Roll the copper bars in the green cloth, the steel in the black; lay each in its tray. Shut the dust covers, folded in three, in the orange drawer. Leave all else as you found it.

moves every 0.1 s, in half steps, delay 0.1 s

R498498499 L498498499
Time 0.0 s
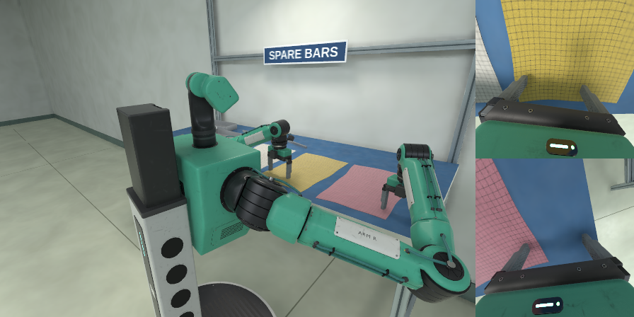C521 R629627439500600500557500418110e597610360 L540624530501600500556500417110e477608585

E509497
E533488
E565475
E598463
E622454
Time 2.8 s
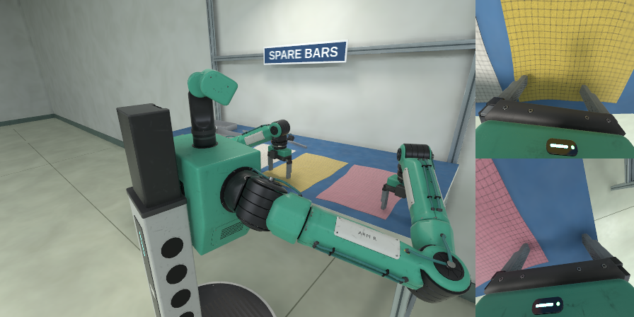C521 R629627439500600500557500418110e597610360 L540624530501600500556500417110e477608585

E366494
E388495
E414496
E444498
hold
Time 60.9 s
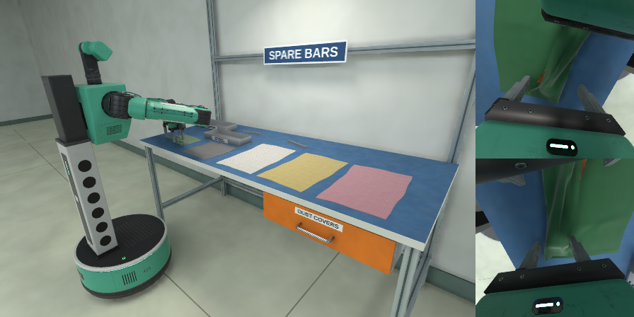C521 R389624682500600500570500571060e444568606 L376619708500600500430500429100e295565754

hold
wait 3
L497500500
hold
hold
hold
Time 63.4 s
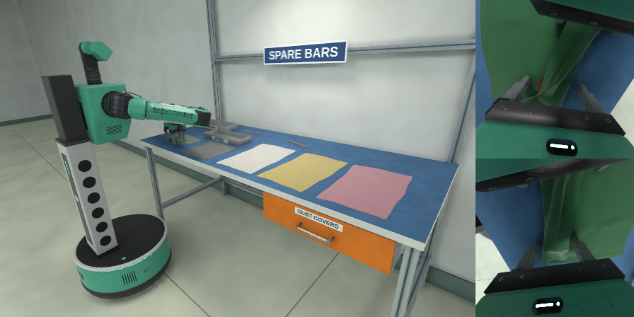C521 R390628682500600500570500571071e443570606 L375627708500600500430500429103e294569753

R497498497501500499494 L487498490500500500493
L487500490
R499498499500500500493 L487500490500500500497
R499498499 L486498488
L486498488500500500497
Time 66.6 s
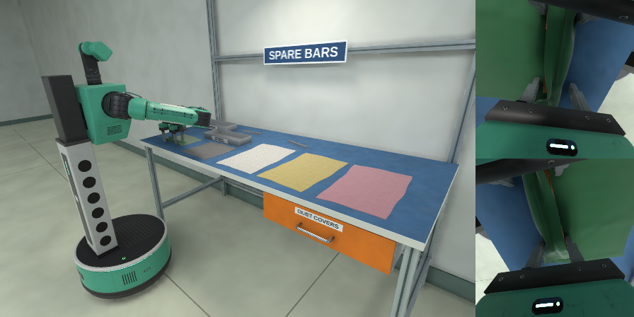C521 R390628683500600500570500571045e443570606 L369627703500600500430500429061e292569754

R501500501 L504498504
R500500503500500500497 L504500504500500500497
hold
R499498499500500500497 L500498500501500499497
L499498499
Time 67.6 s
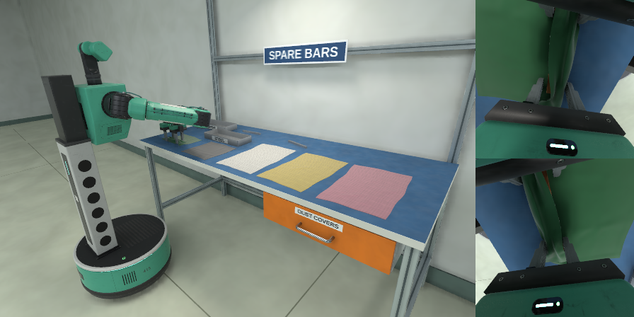C521 R390628683500600500570500571034e443570606 L370627704500600500430500429046e292569754

hold
L499498499500500500497
hold
L499500499500500500497
hold
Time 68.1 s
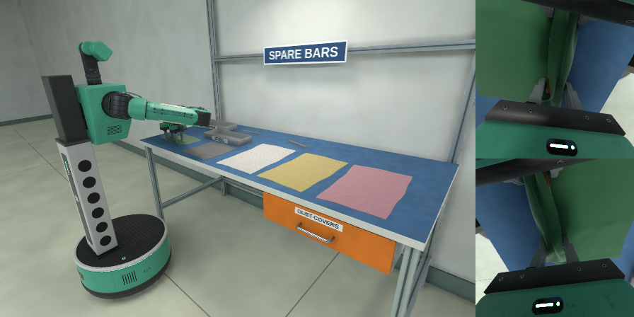C521 R390628683500600500570500571034e443570606 L369627704500600500430500429037e292569754

L499498499500500500497
R499498499501500499497
L500498500501500499497
R499498499500500500497
L499498499500500500497
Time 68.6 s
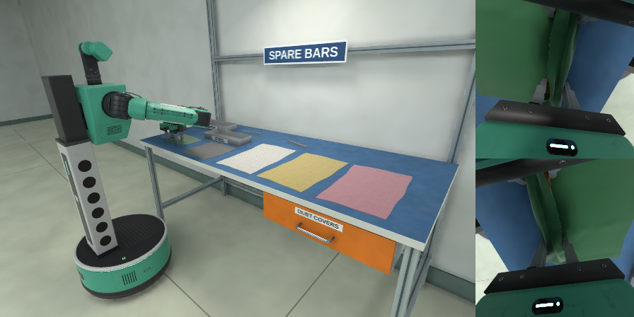C521 R390628683500600500570500571032e443570606 L370627704500600501430501429032e292569754

hold
hold
hold
hold
hold
hold
hold
hold
hold
hold
hold
hold
hold
hold
hold
L497498497500502500497
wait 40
R500498500500502500508 L499498499500500500508
hold
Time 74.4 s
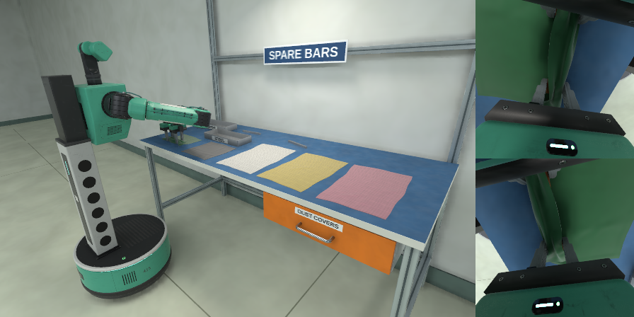C521 R390628683500600500570500571034e443570606 L370627704500600501430500429034e292569754

R499500499
hold
hold
hold
R499486499 L497486500
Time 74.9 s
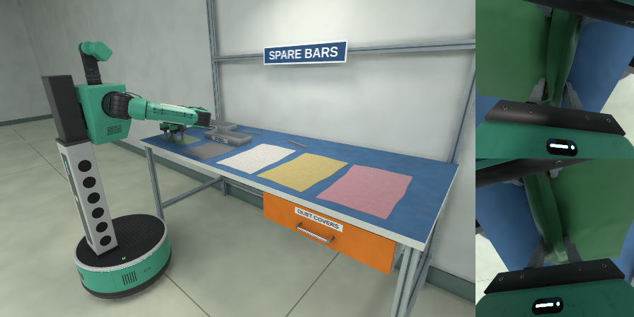C521 R390628683500600500571500571040e443570606 L370627704500600501430500429040e292569754

R499472499 L497472500
R500462500 L500462500
R504458504 L504458504
R518466516 L515468519
R531482529e501482510 L528484534
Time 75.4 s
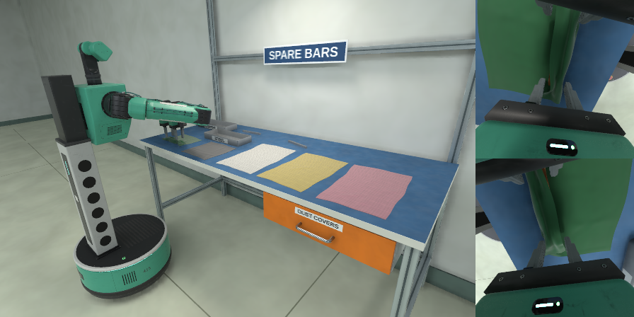C521 R392619685500600500571500571040e444566607 L371618706500600501430501429040e293565755

R536494534 L533494540
R538498536 L535498542
R539498535 L535500542
R539498535 L535500542
R536498534 L535500542
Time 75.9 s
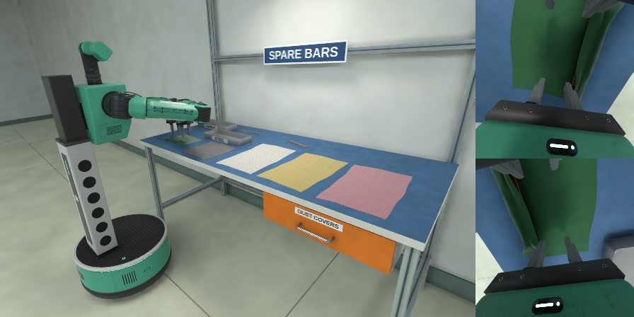C521 R403618695499600500571501571040e443564611 L381618718500600500430500429040e296563754

R536498534501498499490 L533500540500500500490
R536500534 L535502539e518492493
R532504533501500499480 L535504536501500499490
R529510530 L531510532
R524516524 L526516527
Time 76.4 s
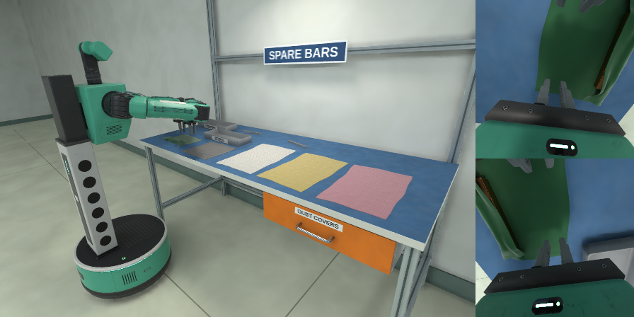C521 R413620705500600500570500571020e441563616 L390620729499600500430500429020e301562752

R513522513 L515520516
R503522503 L504522504
R500512497 L499514499
R499502499
R499500499
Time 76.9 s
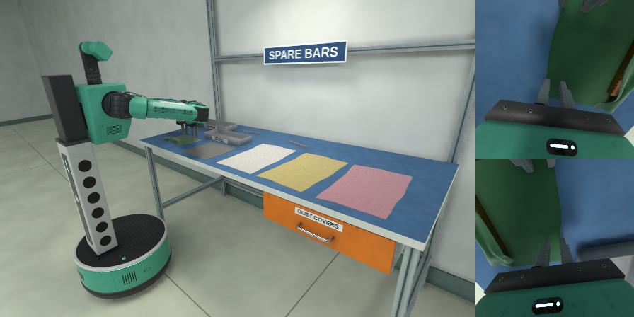C521 R415624707500600500570500571020e440565617 L393624731500600501430500429020e302565751

L497498500
hold
hold
R499504499 L500504500
R499512499 L501512501
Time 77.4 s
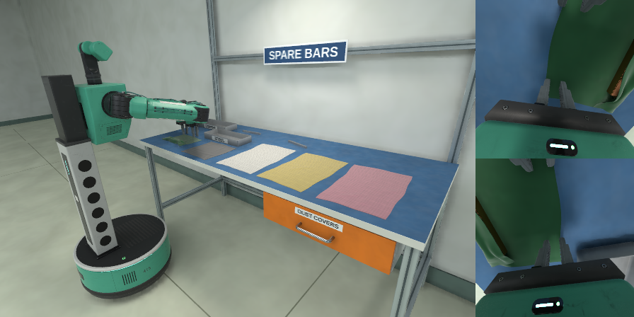C521 R415625707500600501570500571020e440566617 L393625731500600501430500429020e302565751

R499516499 L503514500
R499514499 L501512499
L499508499
R499500499
hold
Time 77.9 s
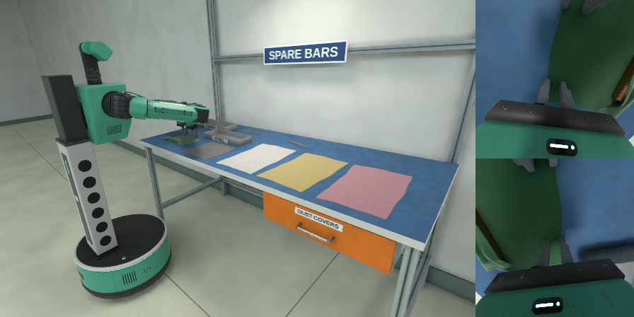C521 R415628707500600501570500571020e440567617 L393628732500600501430500429020e302566750

hold
R499500499
R499502499 L499502499
R499504499
R499504499 L499504499
R499506499
hold
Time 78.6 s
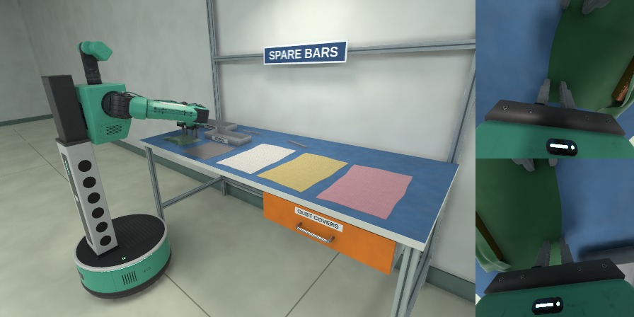C521 R415629707500600501570499571020e440568617 L393628732500600501430501429020e303566750

hold
R497506497 L497506497
R496506496500500500497 L497506497499500501497
L494504497
R496504496499500501497 L496504496500500500504
L496506496
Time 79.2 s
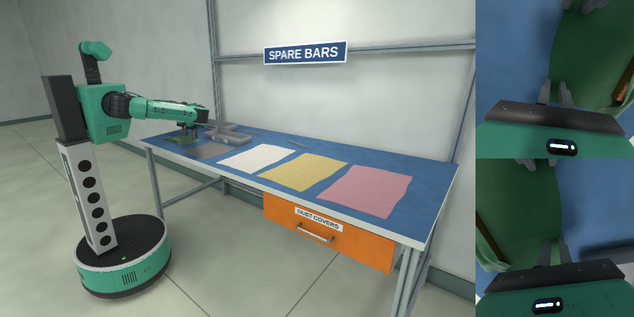C521 R414629707500600501570499571014e440568616 L393628731500600501430501429014e302566750

R496506496500500500497 L496504496499502501497
R494506494 L494504494
R494506494500500500497 L496504496500500500497
L494504497
R497504494499500501497 L494506497499500501497
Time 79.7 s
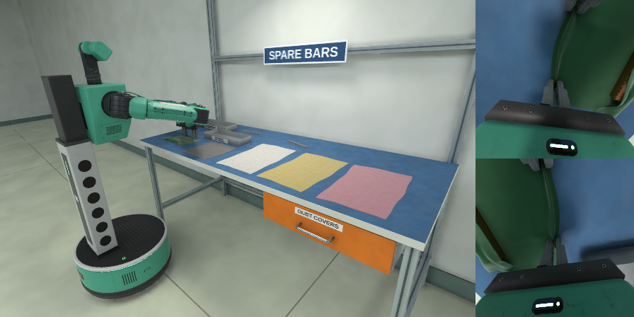C521 R414629706500600501570499571006e440568616 L392628731500600501430501429007e302567750

R497506494 L494506497
R497506497 L496504496
L494504497500500500500
L496506499
hold
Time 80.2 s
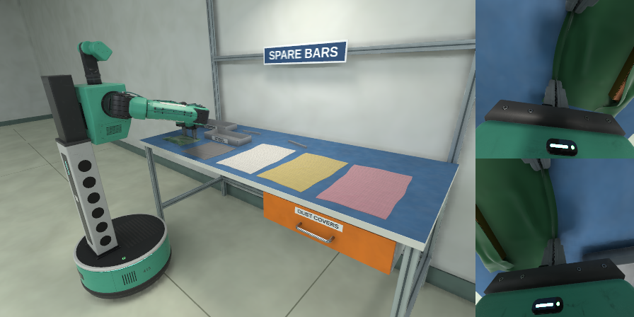C521 R413629706500600501570500571002e440568616 L392628730500600500430501429002e301567751

L497504500
hold
hold
L497506500
hold
L497504500
hold
hold
hold
L497506500
hold
hold
L497504500
hold
hold
hold
L497506500
hold
L497504500
hold
hold
L497506500
hold
L497504500
hold
hold
hold
L497506500
hold
hold
L497504500
hold
hold
hold
L497506500
hold
L497504500
hold
hold
L497506500
hold
L497504500
hold
hold
hold
hold
L497506500
hold
L497504500
hold
hold
hold
L497506500
hold
L497504500
hold
hold
hold
hold
L497506500
hold
L497504500
hold
hold
hold
L497506500
hold
L497504500
hold
hold
hold
L497506500
hold
L497504500
hold
hold
hold
L497506500
hold
hold
L497504500
hold
hold
hold
hold
L497506500
hold
L497504500
hold
hold
hold
L497506500
hold
L497504500
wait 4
R494496494 L494494497
R492484491 L492484494
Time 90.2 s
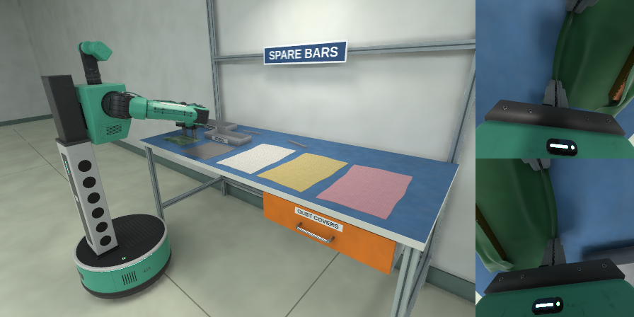C521 R413629706500600501570500571002e440568616 L392628730500600500429500429002e301567751

R490470490 L492470491
R489462489 L489460489
R487458487 L486456486
R486458486499502499500 L485456484
R483462483 L482458481
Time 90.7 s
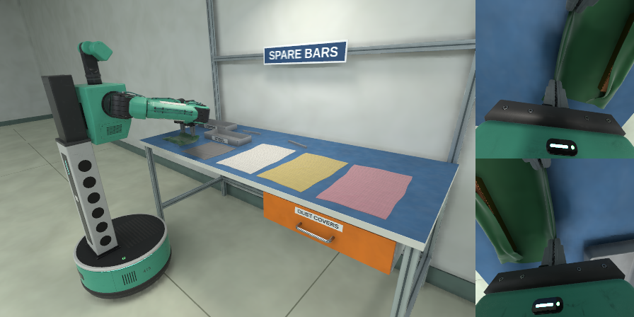C521 R411620703500600500570500571002e442564614 L389619727500600500429500429002e299563752

R480464480501500499500 L479460478501498499500
R479464478503500497500 L476464476503500497500
R476466478503500497500 L476466476503500497500
R475470477503500497500 L473466476504500499500
R476472476503500497500 L473468476504500499500
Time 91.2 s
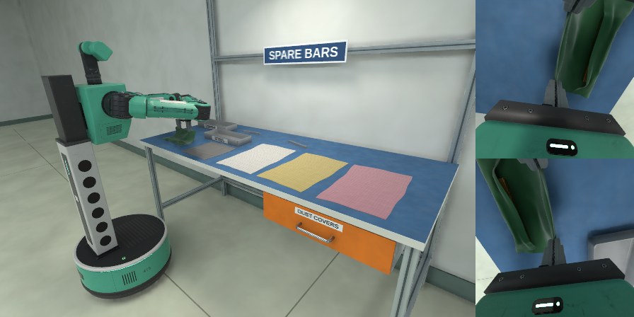C521 R405610697502600502571497571002e444561611 L383609721502600503430504429002e296559755

R474474473504500496500 L472474471503500497500
R472480471504500496500 L469478468504500496500e487490507
R471484470504500496500e506490492 L469482468506500494500e490486504
R471486470504500493500 L469484468506500494500
R469490468504500493500 L468490467504500496500
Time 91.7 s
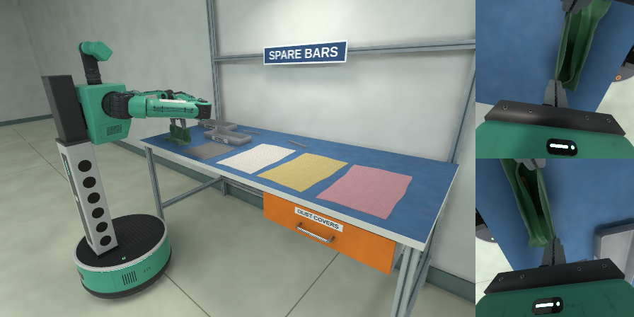C521 R398605690507600507570490570002e445558608 L376603713507600507430510429002e292556756

R468494470506500494500 L467494466504500496500
R469500471506500494500 L467500466506500494500
R471506470506500494500 L467506468507500493500
R471510470506500494500 L467510468507500493500
R469512471507500493500 L468512467506500494500
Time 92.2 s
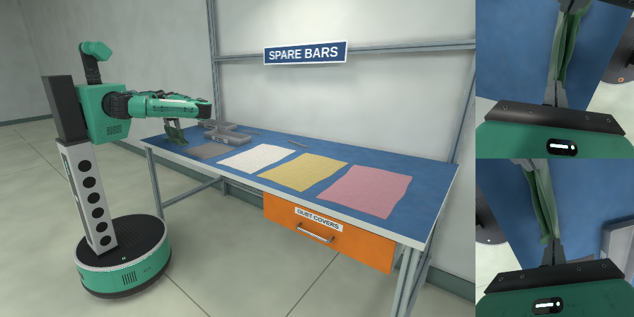C521 R390605681512598513570482570002e446560606 L367603704512598513431518430002e290557757

R472516471507500493500 L471516470506500494500
R475520474507500493500 L472520471507500493500
R478524477506500492500 L474526473507500493500
R478528477506500492500 L476532476507500493500
R480530480507500493500 L478536480507500493500
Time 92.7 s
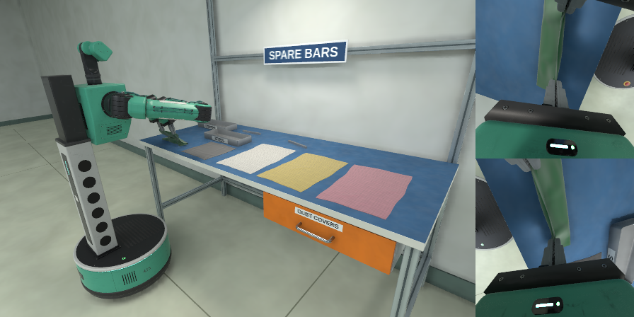C521 R383611674519596520568473568002e445564606 L360609696519596519433527431002e290562756

R482534481507500493500 L480536480509500492500
R483536483506500494500 L482538481509500494500
R486538486506500494500 L485540484506500497500
R489538489 L487540487503500497500
R492534491503500497500 L490536490503502497500
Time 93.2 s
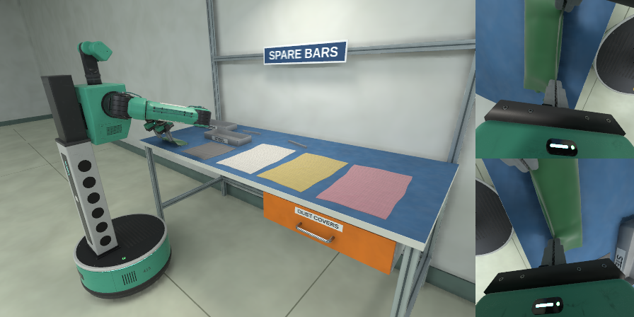C521 R379621670524594525566465566002e443571605 L355620692524594526434535433002e291570754

R493528493e496512499 L492530491
R494520494500500497500 L492522494501500499500
R497510497 L494512497
hold
R499498499 L499498499
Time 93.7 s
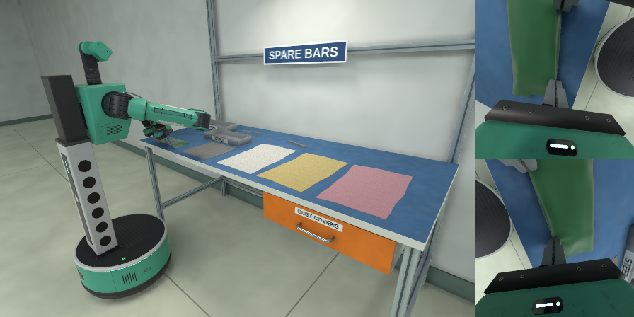C521 R378627669526593526566463566002e442573605 L354626690525593527434537434002e290573753

hold
R499498499501500499510 L499498499501500499510
hold
L499498499500500500500
hold
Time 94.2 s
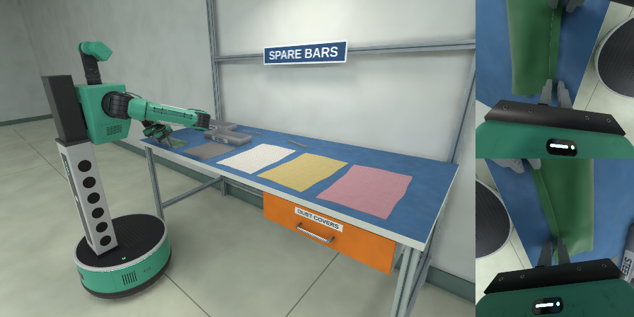C521 R378627669526593527565462566012e442573605 L354626690525593527435537434012e291573753

hold
hold
R493486493 L494488494
R490474487499500501506 L490476490499500501506
R497466486496500507500 L494468491494500506500e506476506
R509462486490498513511 L504466499490500510515
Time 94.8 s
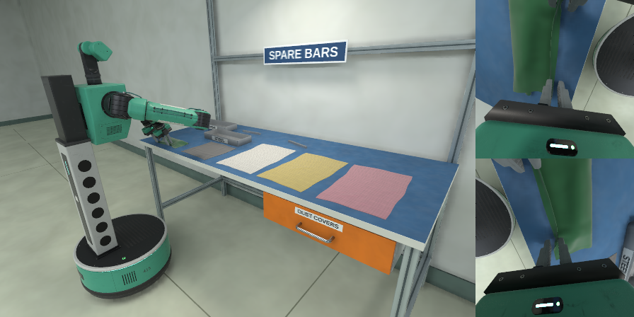C521 R377622667524594525566465566018e443571605 L353622689524594525434535433018e292570754

R523458486484498515500 L517468506486500514500
R534458484483500517505 L525470509483500517509
R544464482486502517500 L531478509483500514500
R553472482487502515500 L535488505484500513506
R557476481490504510500 L540496501490500510500
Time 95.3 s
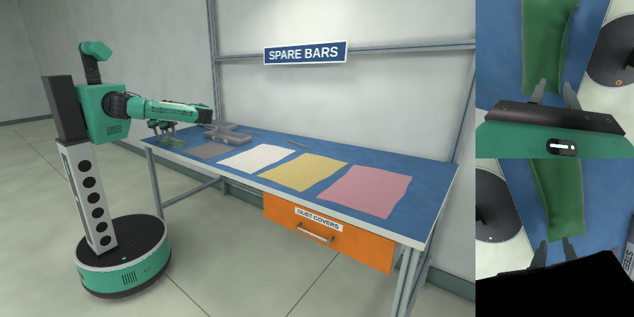C521 R388612663510599511570485570032e448563591 L360616691511599510430515430042e293566754

R557480481493504507504 L541500502493500507507
R555482482494504506500 L541500502494500506500
R557480484494504506500 L541500502494500506506
R558480482493504507500 L541502499494500506500
R558480482493504507504 L540502501494500506507
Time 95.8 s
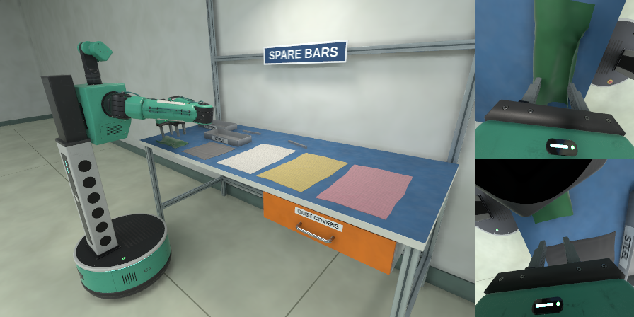C521 R405607658503600504573495568036e450558576 L372616692504600504430506429055e301566751

R555482482494504506500e502480459 L534502500494500506500
R554482484494504506500 L528502500494500506500
R557482487497506503500 L521504502
R558484491500508500500 L516506502
R555484494499508499500 L507508499
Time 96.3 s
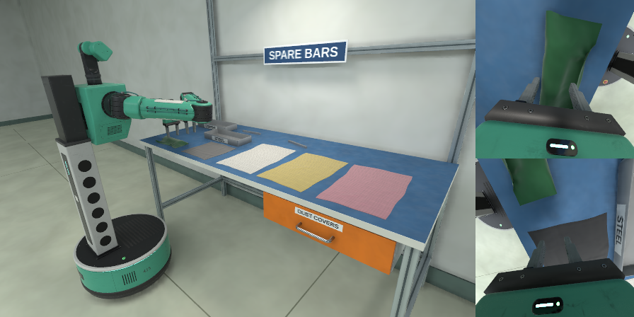C521 R421603655499600501577500564040e450554566 L380617692500600500429500429062e307567748

R550484494499508499500 L500508500
R541488496500506500500 L499508501
R531490498500506500500
R516494499 L497502500
hold
